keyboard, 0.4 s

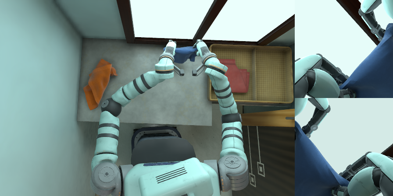R 237 1007 357, -12 94 31, -19 -33 92, 4, tips 14 28 104, 19 43 106, 2 46 104. L 122 1005 357, 11 94 32, -17 33 -93, 4, tips 12 -27 104, 18 -42 105, 2 -44 104. Base. Camera 1989, 0 99 11, 100 0 0

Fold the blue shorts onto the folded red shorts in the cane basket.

R> x4 L> x4
